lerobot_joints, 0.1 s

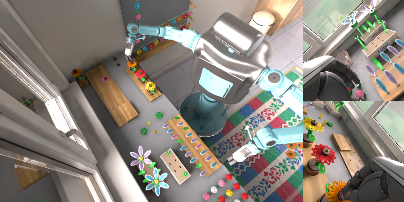R joints -29 43 70 100 85 -86 -45, 267 -604 160, 1 0 -100, 97 22 1, 0, tips 15 41 124, 24 48 125, 7 48 124. L joints 78 81 -71 128 63 -58 39, 470 312 202, 0 0 -100, -97 25 0, 28, tips 15 -25 124, 24 -68 126, 6 -68 125. Torso joints 228. Base. Camera 880 120 1248, -35 -31 -88, -62 78 -3
{"right_j1.pos": -28.7, "right_j2.pos": 43.4, "right_j3.pos": 70.0, "right_j4.pos": 100.2, "right_j5.pos": 85.2, "right_j6.pos": -85.7, "right_j7.pos": -44.9, "right_grip.pos": 0, "right_thumb_x.pos": 15.3, "right_thumb_y.pos": 40.9, "right_thumb_z.pos": 124.3, "right_index_x.pos": 23.9, "right_index_y.pos": 48.1, "right_index_z.pos": 124.7, "right_middle_x.pos": 6.7, "right_middle_y.pos": 47.6, "right_middle_z.pos": 124.4, "left_j1.pos": 78.0, "left_j2.pos": 81.3, "left_j3.pos": -71.0, "left_j4.pos": 128.3, "left_j5.pos": 62.7, "left_j6.pos": -58.3, "left_j7.pos": 38.8, "left_grip.pos": 29, "left_thumb_x.pos": 15.1, "left_thumb_y.pos": -25.4, "left_thumb_z.pos": 124.5, "left_index_x.pos": 23.8, "left_index_y.pos": -68.0, "left_index_z.pos": 125.6, "left_middle_x.pos": 6.3, "left_middle_y.pos": -68.5, "left_middle_z.pos": 125.3, "t1.pos": 227.7, "forward.pos": 0.0, "left.pos": 0.0, "turn_left.pos": 0.0}

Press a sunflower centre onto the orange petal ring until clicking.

{"right_j1.pos": -28.8, "right_j2.pos": 43.6, "right_j3.pos": 70.3, "right_j4.pos": 100.5, "right_j5.pos": 85.2, "right_j6.pos": -86.2, "right_j7.pos": -44.3, "right_grip.pos": 0, "right_thumb_x.pos": 16.1, "right_thumb_y.pos": 54.0, "right_thumb_z.pos": 119.3, "right_index_x.pos": 22.4, "right_index_y.pos": 43.9, "right_index_z.pos": 122.9, "right_middle_x.pos": 6.2, "right_middle_y.pos": 43.6, "right_middle_z.pos": 122.3, "left_j1.pos": 78.1, "left_j2.pos": 81.4, "left_j3.pos": -70.9, "left_j4.pos": 128.4, "left_j5.pos": 62.8, "left_j6.pos": -58.3, "left_j7.pos": 38.7, "left_grip.pos": 29, "left_thumb_x.pos": 15.1, "left_thumb_y.pos": -24.9, "left_thumb_z.pos": 124.6, "left_index_x.pos": 23.7, "left_index_y.pos": -68.1, "left_index_z.pos": 125.5, "left_middle_x.pos": 6.3, "left_middle_y.pos": -68.3, "left_middle_z.pos": 125.2, "t1.pos": 227.5, "forward.pos": 0.1, "left.pos": -0.1, "turn_left.pos": 0.0}
